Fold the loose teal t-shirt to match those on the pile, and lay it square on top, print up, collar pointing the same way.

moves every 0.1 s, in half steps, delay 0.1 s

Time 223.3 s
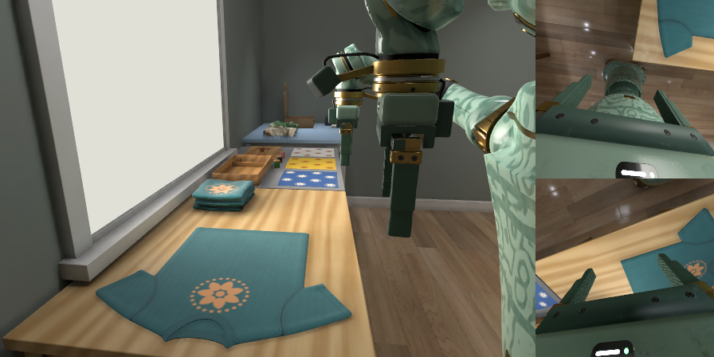C516 R547548456500600500474500403110e614512479 L535538341500600499526501597110e517476272

hold
B501498501
B504492502
R502500501 B508484504
L500500504 B512475506
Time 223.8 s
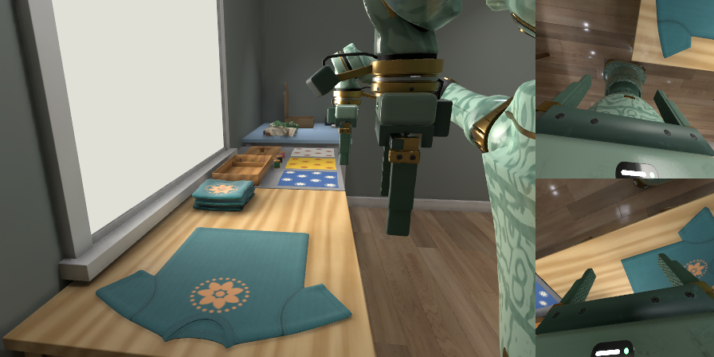C516 R546548458500600500475500403110e613512481 L535537343500600500525500597110e517476273

B515468508
B518462509
B521456510
B524451512
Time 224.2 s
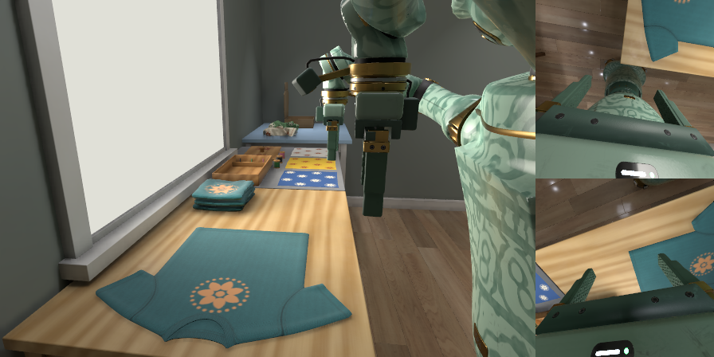C516 R541548472500600500477500403110e607512494 L532537356500600500523500597110e516476285

B525449513
B526448513
B526448513
B525449513
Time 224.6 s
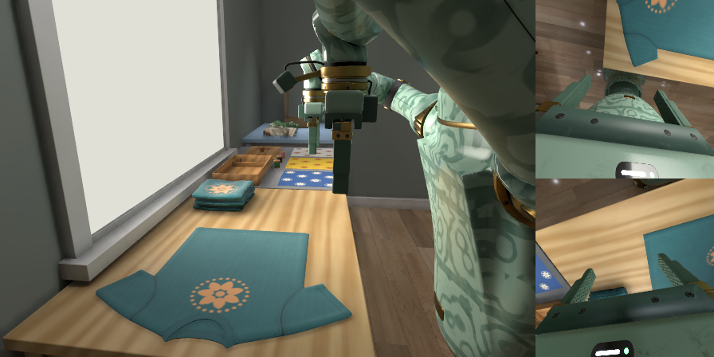C516 R531548492501600500481500402110e597512517 L526538377500600499519501598110e513476304

R500500500 B524452512
B522456510
B519462509
B515468508
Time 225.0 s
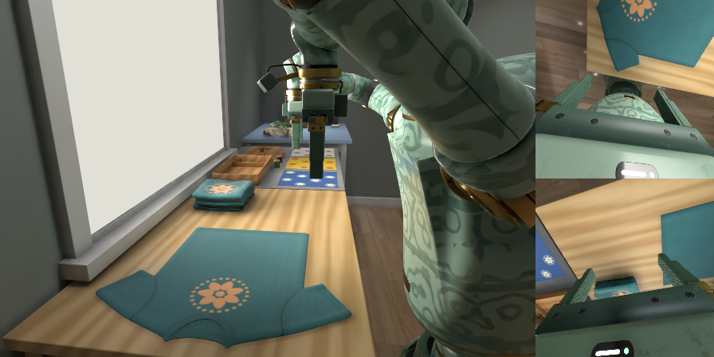C516 R521548511501600500484500401110e586512538 L520538395501600499516501599110e510476323

B511475506
B508484504
B504493502
hold
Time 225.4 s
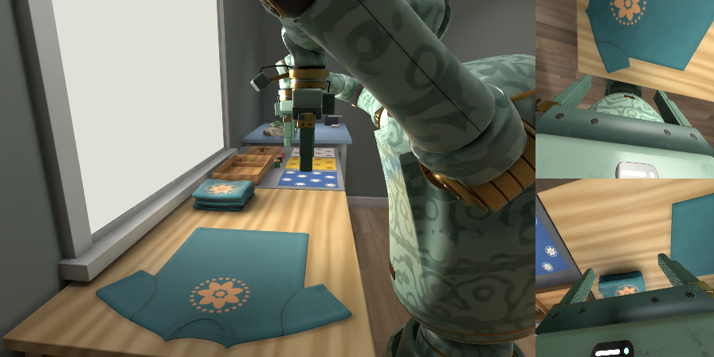C516 R516548520501600500486500401110e580512549 L517538404500600499514501599110e508476332

hold
L503498499
hold
hold
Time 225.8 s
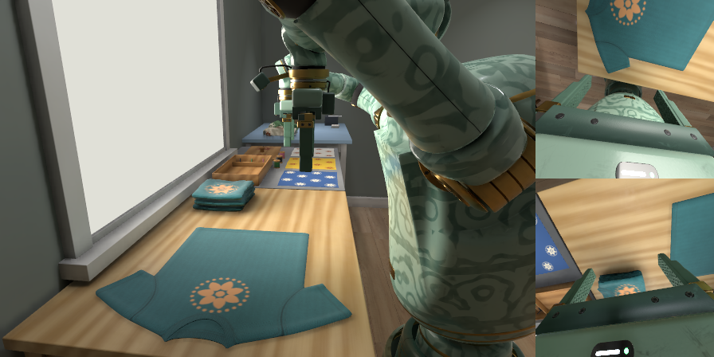C516 R516548519501600500486500401110e580512549 L517538403500600499514501599110e508476333

hold
hold
hold
R494504494500494500500 L492506498500506500500
R488510488500488500496 L483514494500512500496
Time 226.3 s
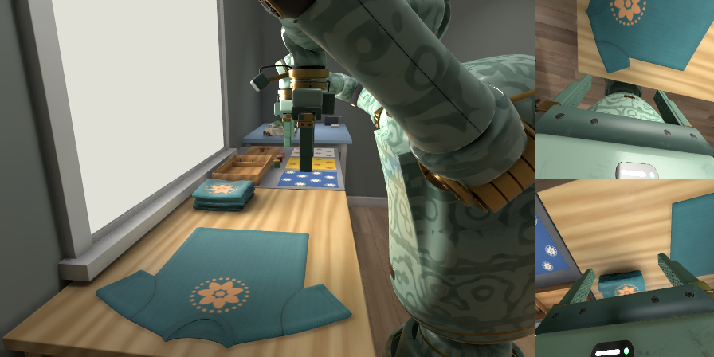C516 R516548519501600500486500401110e580512549 L518537403500600499514501599110e508476332

R482514484500484500500 L475520492500516500500
R478516482500482500495 L472520492500518500492
R476518481500478500500 L468524490500522500500
R473520479500476500496 L464526490500524500496
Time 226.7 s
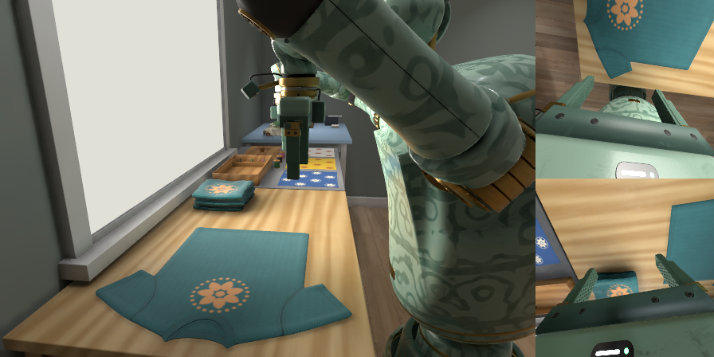C516 R513551516501600500496500400102e576511549 L513541402501600499525500597102e505481331

R471524475499474502500 L461530488500526500500
R469526474499472502496 L458532488502528501496
R467526473501470503500 L453534488501530503500
R465528469502468501495 L452536487501532503495
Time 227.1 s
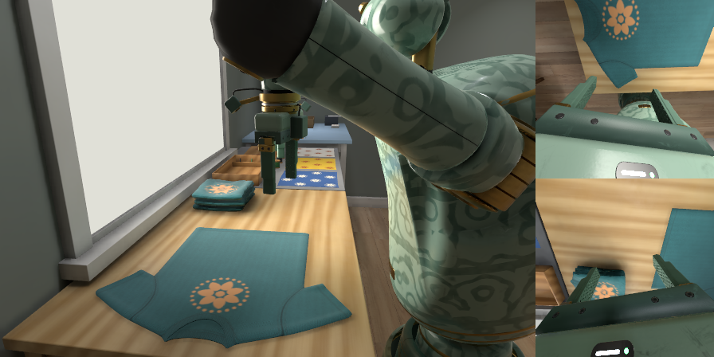C516 R507556511501600500515500401094e569509547 L504548399501600500543500590094e500490328

R461530467500466500500 L450538486499534502500
R459532468499466502495 L447540484500536500495
R459532468499464502500 L444542485500536500500
R460532466499464502495 L444542485501536503495
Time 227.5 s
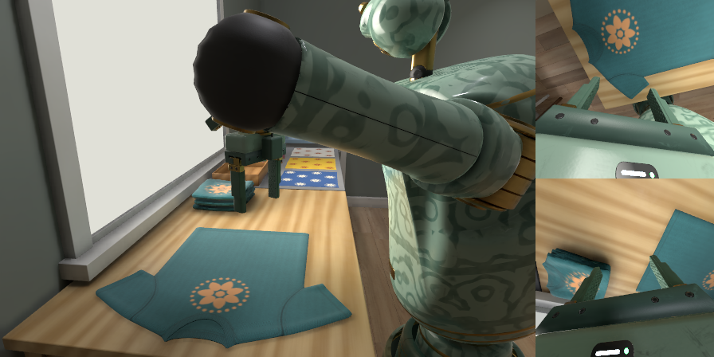C516 R498563504501600500539500408084e559509545 L494556396501600499564500577084e497501325

R458532465499462502500 L444542485501538503500
R458534465500462500494 L444542485501538503494
R457534467502462501500 L444544485499538502500
R457534467501464503496 L444544485499538502496
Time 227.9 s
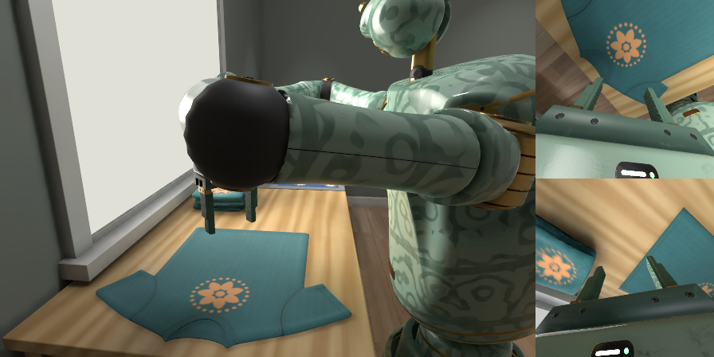C516 R490570497501600500563499422073e548511540 L482565393500600500583500556073e495512322

R459532468499464502500 L446542486502536501500e497556498
R461530467499464502495 L446540486502534501495e498554499
R460530469499466502500 L448538485501534503500e499548502
R462530470500468500496 L450536486501534503496
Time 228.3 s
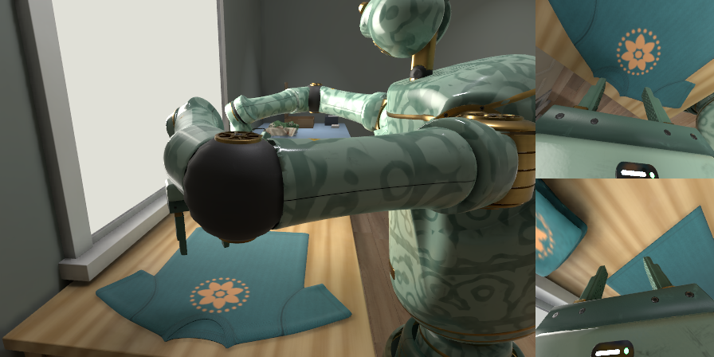C516 R481578490501600500581499442064e538515535 L470575389501600500595499532064e494524322

R465528472502470501500 L453534488501532503500
R467526473501470503497 L457534490500530500497
R470524477499472502500 L461530491500526500500
R471522478500476500497 L463528492501524503497
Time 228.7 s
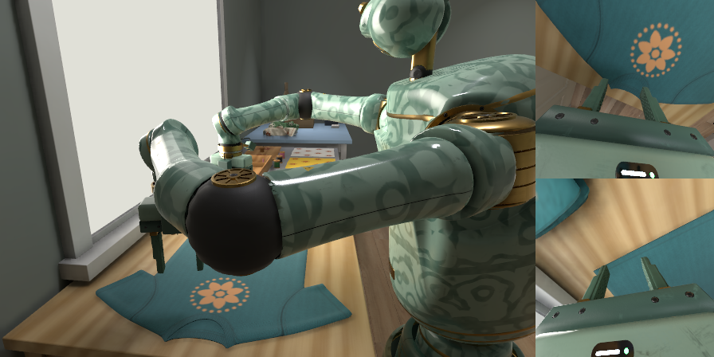C516 R473584483500600500592500462057e530519528 L460583386501600500600499508057e494532323

R475518480500478500500 L466524491501522503500
R478516482499480502500 L469522493501520503500
R482516484499484502500 L475518494501518503500
R485512486501486503500 L480514495502514501500
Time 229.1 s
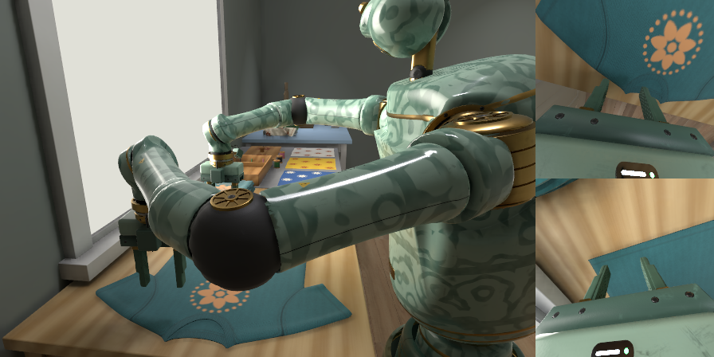C516 R468589479501600500598499478054e525523523 L452588384500600500600500492054e493537325

R491506492 L489508495500508500500
R498500496500498500497 L497502501500502500497
R502498501500500500497 L502498501499500502497
R502498501
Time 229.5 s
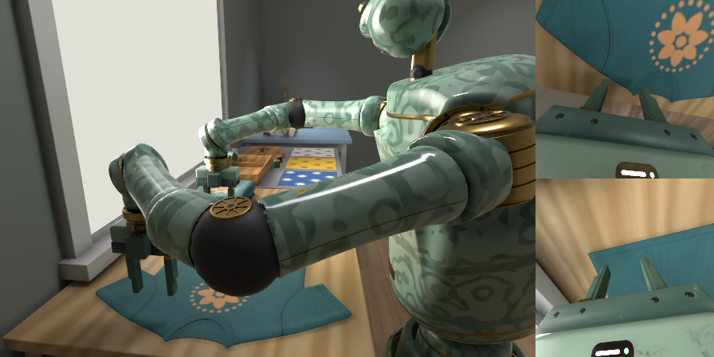C516 R465591477500600500599500484051e523525521 L449591383501600500599499485052e493539327

hold
L500498500
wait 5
L503498499
hold
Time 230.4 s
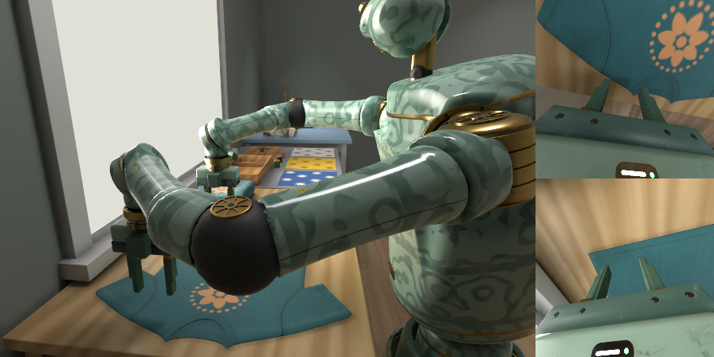C516 R465590477500600500599500484051e523525521 L449590383500600500599500485051e493539327

hold
hold
R502506501 L502506501
R502516501 L503518499
R499528502 L503528499
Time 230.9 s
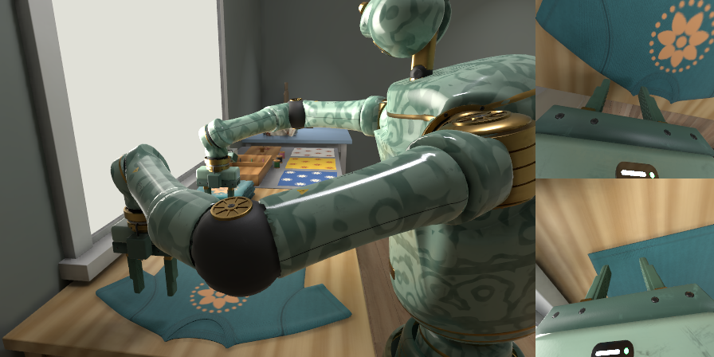C516 R466591477500600500599500484051e523525521 L450591383500600500599500485051e493539327

R499534502 L501534498
R500536500 L503536499
R499534502 L503534499
R499528502500498500500 L503530499502500501500
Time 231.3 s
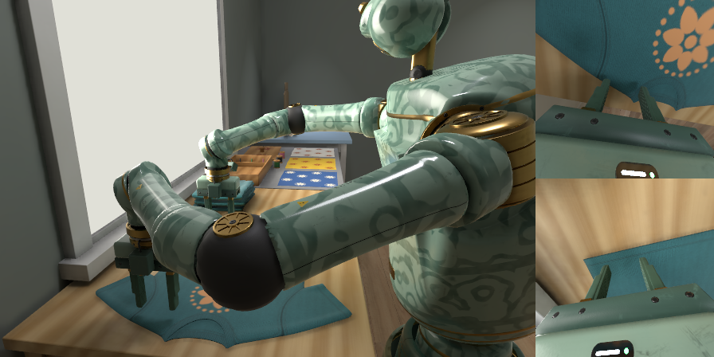C516 R465599477500600500599500484051e523529521 L450599383500600500599500485051e494543327

R502522501 L503522499
R503512499 L503512499
hold
R500500500
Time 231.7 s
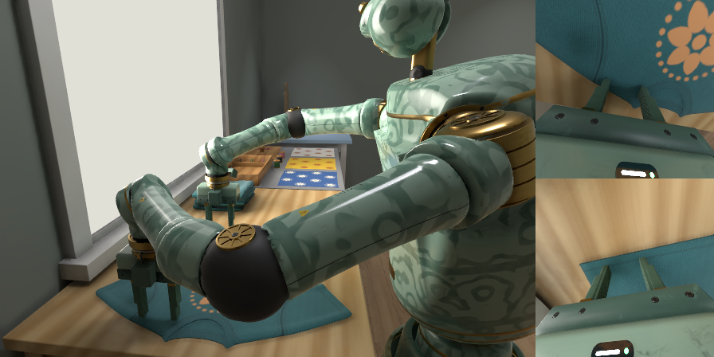C516 R465603477500600500599500485051e522532520 L450603383500600500599500485051e495546327

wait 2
R502500501 L500500500
R502504501 L500504500
R500506500 L502506501
R501504498 L503506499
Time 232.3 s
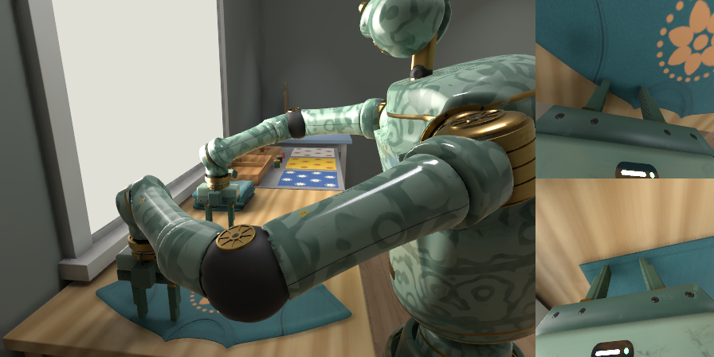C516 R465604478500600500599500485051e523533520 L450604383500600500599500485051e495546327

R501504498 L501504498
R502504501 L501504498
R502504501 L502506501
R500504500500500500494 L502506501500500500494
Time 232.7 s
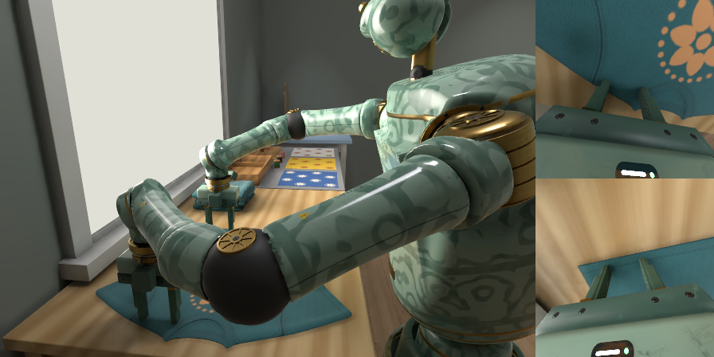C516 R465605478500600500599500485051e522533520 L450605383500600500599500485051e495547327

R501506498 L500506500
R500506500
R502508501
R503506499500500500495 L500504500500500500495
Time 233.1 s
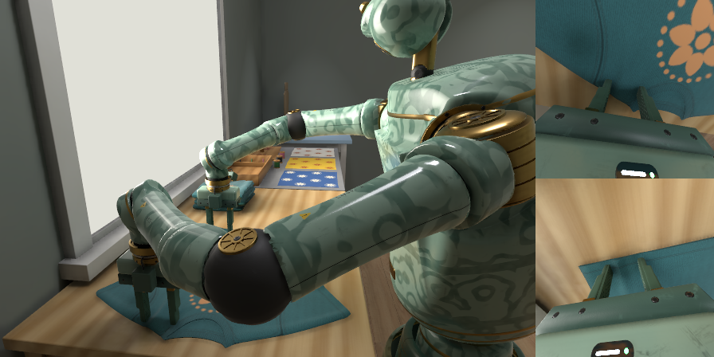C516 R465605477500600500599500485045e522534520 L450605383500600500599500484045e495547327

hold
R500506500500500500495 L500506500500500500494
hold
R500506500500500500494 L498504499500500500495
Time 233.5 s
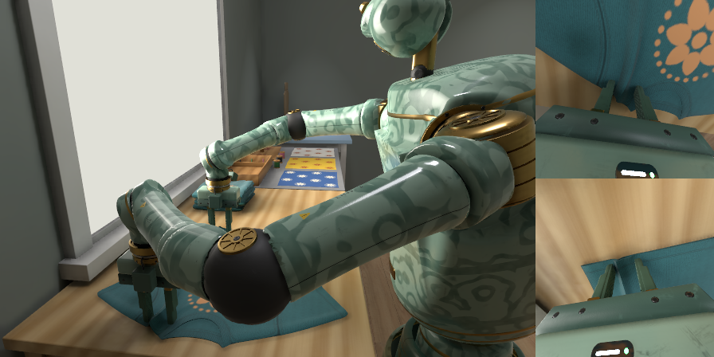C516 R465605477500600500599500485036e522534520 L450605383500600500599500484035e495547327

hold
R502506501500500500494 L498506499499500502494
hold
R502506501500500500495 L500504500500500500495
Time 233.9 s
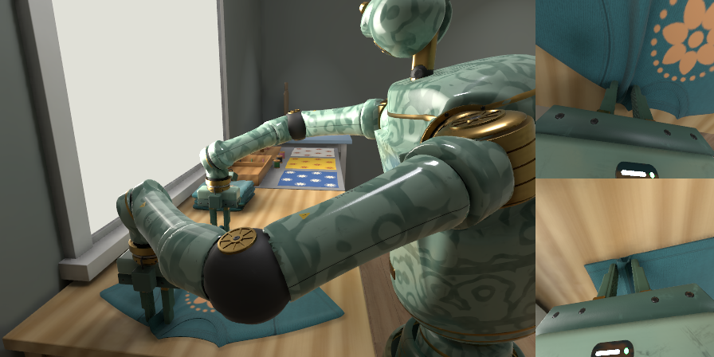C516 R465605477500600500599500485024e522534520 L450605383500600500599500484025e495547327

hold
R500506500500500500494 L500506500500498500494
hold
R502506501501500498495 L501504498500500500495
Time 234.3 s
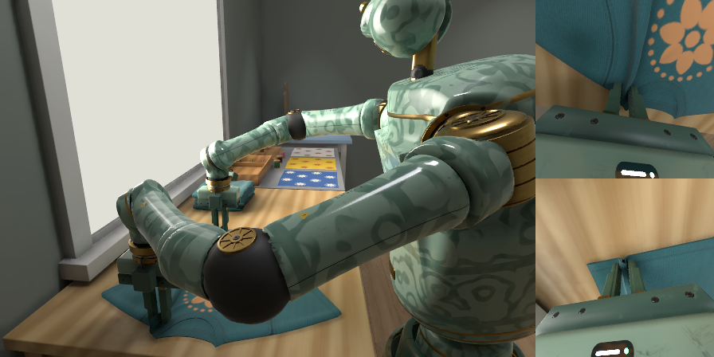C516 R465605477499600500599500485015e523534520 L450605383500600500599500485014e495547327

hold
R502506501500500500496 L498506499500500500497
hold
hold
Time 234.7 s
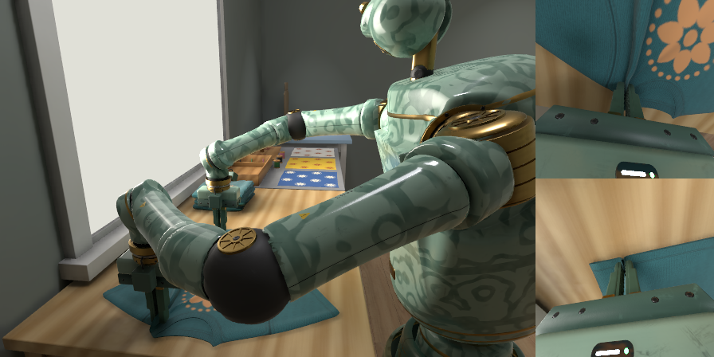C516 R465605477500600500599500485005e522534520 L450605383500600500599500484005e495547327

hold
hold
L501504498
hold
hold
L501506498
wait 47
R499500502 L499500497
R499492502 L499492497
R499482502 L498482499501500503500
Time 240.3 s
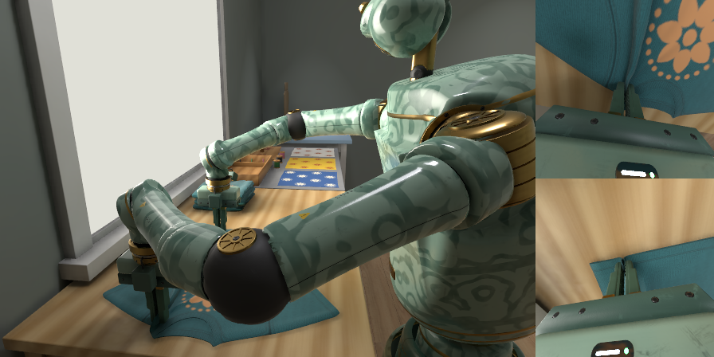C516 R465605477500600500599500485005e523534520 L450605383500600500599500484005e495547327

R502476501 L500474500
R502472501501502503500 L501470498
R499470502 L499470497499498502500
R497466501501500503500 L498466499501498503500
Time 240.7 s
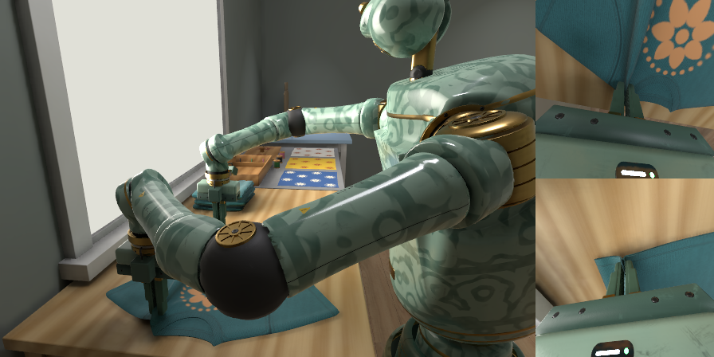C516 R465600478499600500599501484005e523531521 L450600383499600500599501484005e495545326

R497462501501500503500 L498464499501500503500
R497460501501500503500 L497460498500500504500
R495456501502500504500 L496456500500500504500
R493452500501500505500 L493452500501500505500
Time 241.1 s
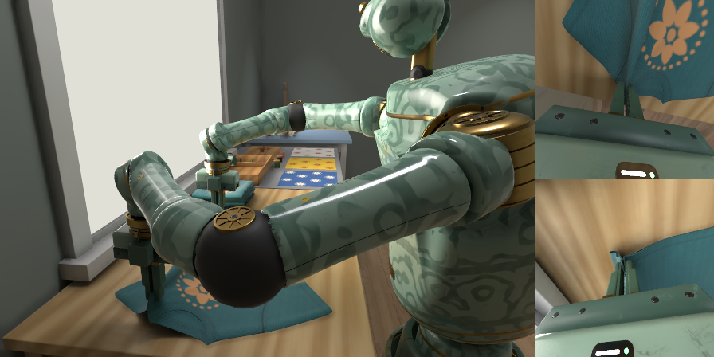C516 R464592478497600500599503484005e523527522 L449592383496600501599504485005e494541325

R489448503501500505500 L490448501501500505500
R486446503501500505500 L487444502500500507500
R484442504502500508500 L485442502500500507500
R481438505502500508500 L482440503502500508500
